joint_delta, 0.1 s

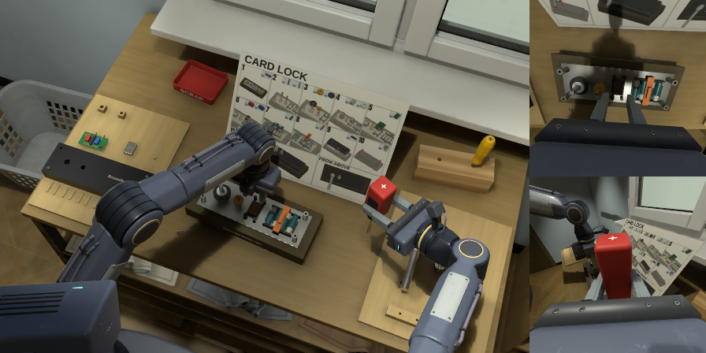R joints 60 32 46 77 33 70 -99, 544 -315 282, 43 85 -31, 89 -45 1, 42. L joints -42 58 -25 62 3 72 21, 546 -42 128, 0 0 -100, -7 -100 0, 32. Torso joints 422. Base. Camera -81 -298 1413, 46 17 -87, 36 -93 1

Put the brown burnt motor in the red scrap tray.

R500500500500501501500490 L498506501493499505502500 B500500500
